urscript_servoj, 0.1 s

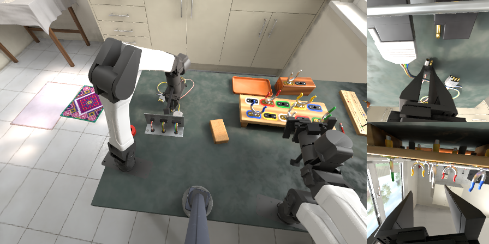R joints 6 -54 171 -20 95 -17, 348 -298 889, 99 1 -12, -5 95 -30, 75. L joints 16 16 108 47 92 12, 373 211 780, 16 0 -99, 6 100 1, 16. Camera -92 21 1393, 53 16 -83, 29 -96 0
servoj([0.1053, -0.9435, 2.9906, -0.3516, 1.6630, -0.2938]) # right
rq_move(0) # right
servoj([0.2711, 0.2848, 1.8899, 0.8125, 1.6128, 0.2114]) # left
rq_move(201) # left

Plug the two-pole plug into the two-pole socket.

servoj([0.2426, 0.2291, 1.8922, 0.8606, 1.6114, 0.2256]) # left
rq_move(217) # left
